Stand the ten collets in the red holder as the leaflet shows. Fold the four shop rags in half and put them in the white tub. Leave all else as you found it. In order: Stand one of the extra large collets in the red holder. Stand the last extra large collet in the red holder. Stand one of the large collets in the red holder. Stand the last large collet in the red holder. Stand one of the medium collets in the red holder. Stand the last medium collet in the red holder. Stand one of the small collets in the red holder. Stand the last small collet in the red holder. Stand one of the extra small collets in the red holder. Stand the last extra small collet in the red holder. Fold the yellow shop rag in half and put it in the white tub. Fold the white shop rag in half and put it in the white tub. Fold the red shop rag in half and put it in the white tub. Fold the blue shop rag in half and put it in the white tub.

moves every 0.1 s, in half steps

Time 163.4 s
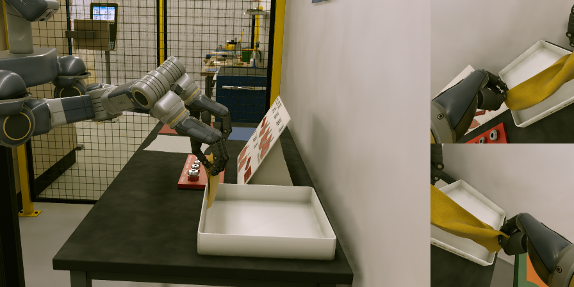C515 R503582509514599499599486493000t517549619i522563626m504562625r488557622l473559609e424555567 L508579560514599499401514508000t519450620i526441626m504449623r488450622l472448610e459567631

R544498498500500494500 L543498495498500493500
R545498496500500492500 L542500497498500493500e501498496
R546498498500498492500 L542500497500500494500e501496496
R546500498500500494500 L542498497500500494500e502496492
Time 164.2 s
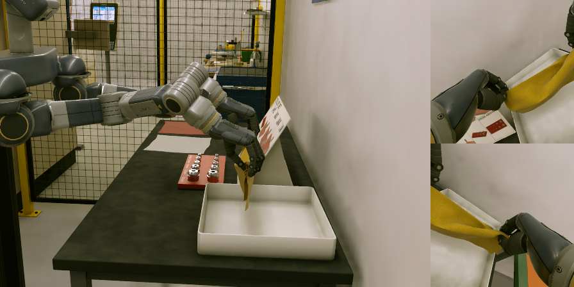C515 R525582508523597499597477493000t517549619i522563626m504562625r488557622l473559609e433557560 L529579559523597499403523507000t519450620i526441626m504449623r488450622l472448610e460565628

R546498498500498494500 L542498497500498494500e504496487
R544498498500498494500 L542498497500498494500
R545498496500500492500 L542498497500500494500
R544498498500500494500 L544500500498500493500
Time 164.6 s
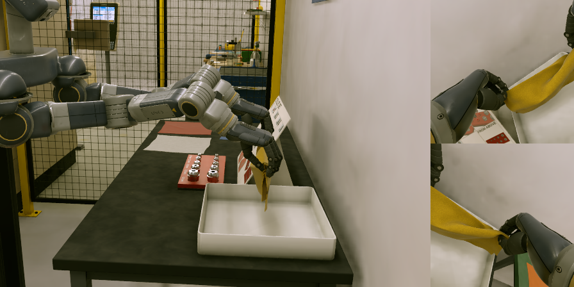C515 R536583508527596499596473494000t517549619i522563626m504562625r488557622l473559609e438558555 L539579558527596499404527506000t519450620i526441626m504449623r488450622l472448610e461564625

R546498498500500494500i498478491e521496475 L544500500498500493500
R546498498500500492500 L542500497500500494500
R544498498500500492500 L542498497500498492500
R545500496500500494500 L542498497500498492500
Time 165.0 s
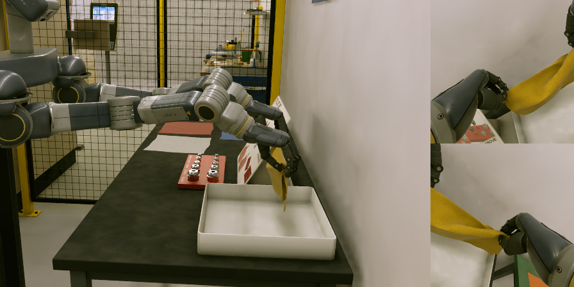C515 R547582508531595499595469494000t516550619i520564626m504562625r488557622l473559609e442558550 L549579558531595498405532506000t519450620i526441626m504449623r488450622l472448610e462564621

R545502496500500494500 L542500497500500494500
R544508498500498494500 L540506497500500494500
R542514499500498492500 L540512499498498491500e501496480
R538520498500500492500 L537520500
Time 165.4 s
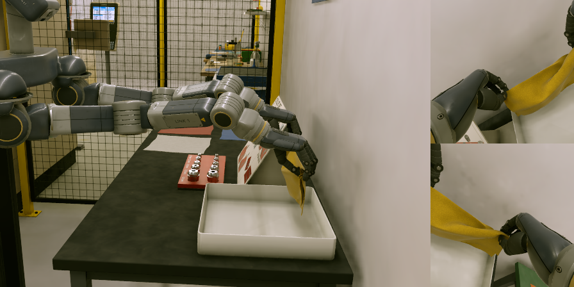C515 R557585507536593499593464495000t516550619i520564626m504562625r488557622l473559609e446559543 L559581558536593498407536505000t519450620i526441626m504449623r488450622l472448610e462563616

R534528497500500494500 L534524499500500494500
R530534498500500494500 L528530497500500494500
R525538499500500492500 L525532499500500492500
R521536500500500494500 L521532498500500494500
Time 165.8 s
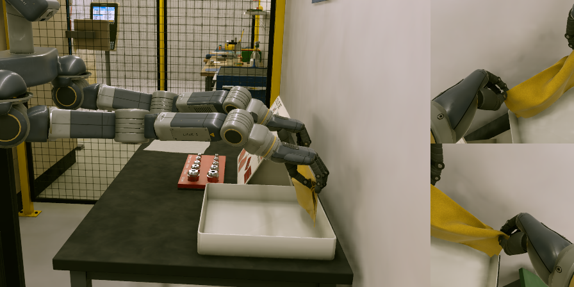C515 R564593507540592499592460495000t516550619i520564626m504562625r488557622l473559609e449564538 L567588557540592498408540505000t519450620i526441626m504449623r488450622l472448610e462565611

R517532498500500494500e508514479 L516530500499498496500
R511524499e507508483 L513524499499498496500t501476486
R506516500499500496500 L508516500499500496500
R502508501t504522487
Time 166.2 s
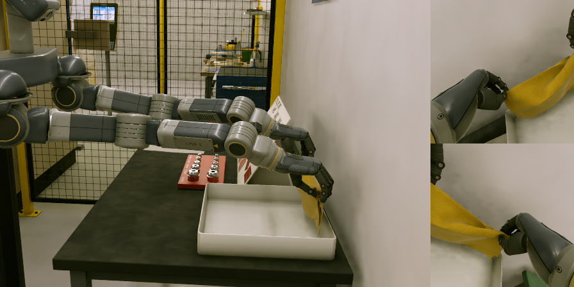C515 R567598507542591498590458495000t516550619i520564626m504562625r488557622l473559609e450566535 L570593557542591498409542504000t519449620i526441626m504449623r488450622l472448610e462567608

L498500501t501476485
Li493524490
L496500501
R496498499
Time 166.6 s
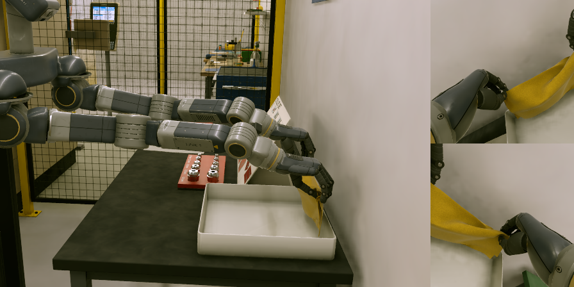C515 R567598507543590498590457495000t516550619i520564626m504562625r488557622l473559609e450567535 L570593557542591498409542504000t518449620i525441626m504450623r488450622l472448610e462567609

Lr500501500l500501500
hold
R494498498 L496498501
hold
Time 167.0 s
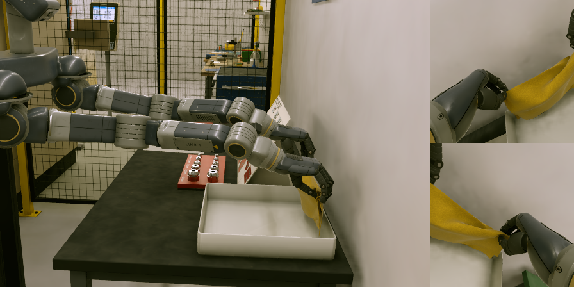C515 R567598506543590498590457495000t516550619i520564626m504562625r488557622l473559609e450567535 L570593557542591498409542504000t518449620i525441626m504450623r488451622l472449610e462567609

hold
L496498501
hold
hold
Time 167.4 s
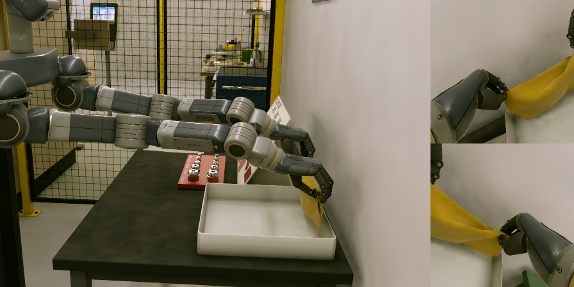C515 R567598506543590498590457495000t516550619i520564626m504562625r488557622l473559609e449567535 L570593557542591498409542504000t518449620i525441626m504450623r488451622l472449610e462567609

hold
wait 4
R496502499 L496502501
R496508501 L494510500
R494514500 L491518502501500498500
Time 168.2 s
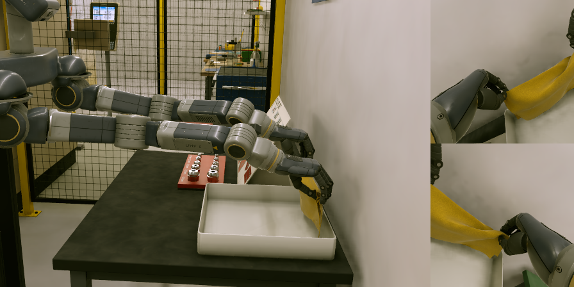C515 R567599506543590498590457495000t516550619i520564626m504562625r488557622l473559609e449567535 L569595557542591498409542504000t518449620i525441626m504450623r488451622l472449610e462568609

R492518500 L489520501
R492520500 L489522503
R490520499 L487524503
R490518499499500498500 L485522500
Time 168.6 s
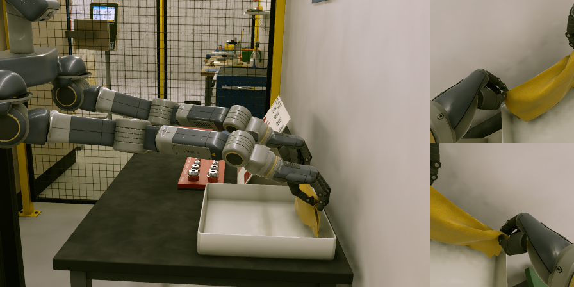C515 R566604507542591498590457495000t516550619i520564626m504562625r488557622l473559609e448570536 L567600557543590498410543504000t518449620i525441626m504450623r488451622l472449610e461571611

R487518501 L484522500501500498500
R485518500 L481520501
R485516500 L481520503
R484516500 L481518501e495512511
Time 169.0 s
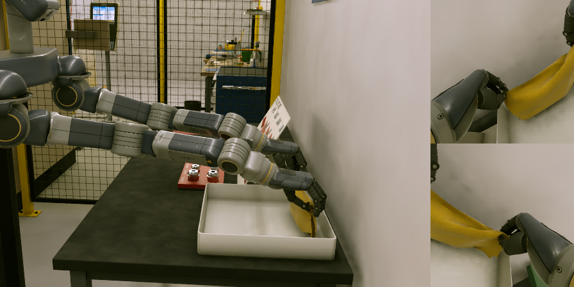C515 R564608507543590498590456496000t516550619i520564626m504562625r488557622l473559609e447573538 L564605558544590498410544505000t518449620i525441626m504450623r488451622l472449610e460576614

R481516501501500498500e493508509 L479518500e497510512
R481516501 L479518500501500498500e495512511
R484514500 L479516500
R484514500 L479516502
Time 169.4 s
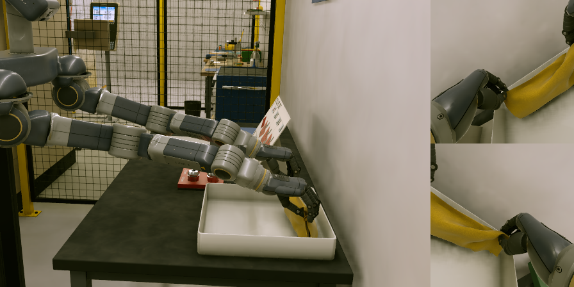C515 R560611507544590498590456496000t516550619i520564626m504562625r488557622l473559609e445575541 L560609558544590498411545505000t518449620i525441626m504450623r488451622l472449610e459578618

R481516501 L479518500
R481514501 L479518500
R481514501 L477518502
R481514501501500498500 L477516500501500498500
